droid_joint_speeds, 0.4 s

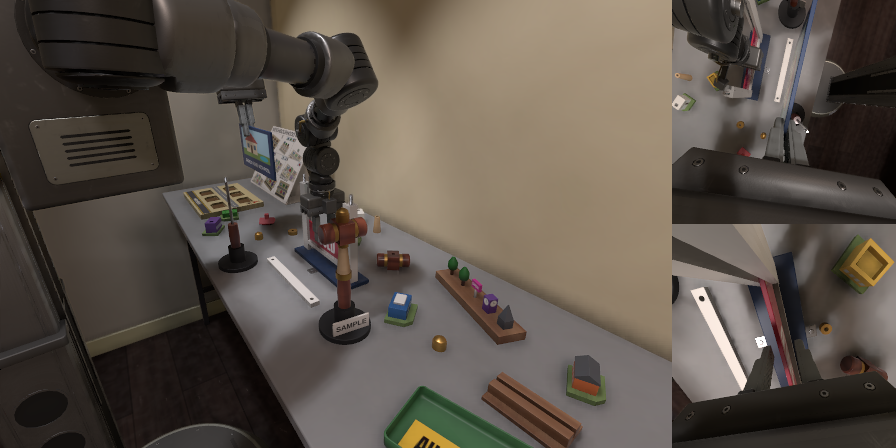R joints 85 -12 -123 69 -58 7 89, 508 34 89, 0 0 -100, 100 -9 0, 30. L joints 116 39 -100 136 -64 17 97, 384 166 366, -2 -26 -97, -100 8 0, 4. Torso joints 813. Camera 15 -683 489, 55 74 -39, 80 -61 -3

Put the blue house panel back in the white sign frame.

[0.28, 0.10, 0.23, 0.31, -0.20, 0.07, 0.14, 0.73, 0.00, 0.00, 0.00, 0.00, 0.00, 0.00, 0.01, 1.00, 0.000]
